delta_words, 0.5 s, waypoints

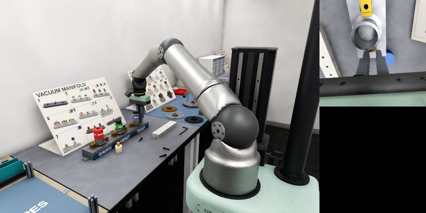R -111 424 1123, 0 100 1, -85 0 53, 13. Base. Camera 494, 0 31 95, 100 1 0

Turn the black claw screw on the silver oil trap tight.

R near 7 tipaway 0 close 1 B500500501
